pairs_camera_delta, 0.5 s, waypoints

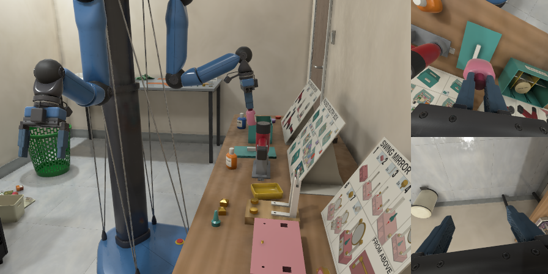R -437 44 920, -3 99 -13, 100 2 -5, 94. L 199 -142 1551, 15 95 27, -4 -26 96, 21. Base. Camera 1336, -1 -95 -31

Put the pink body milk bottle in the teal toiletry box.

R: position x=+0 y=+0 z=+0 | L: position x=+49 y=-45 z=+185 rotation rx=+3.5 ry=+6.7 rz=+9.5 grip=-21 | base forward=+0 left=+0 turn_left=+0.0
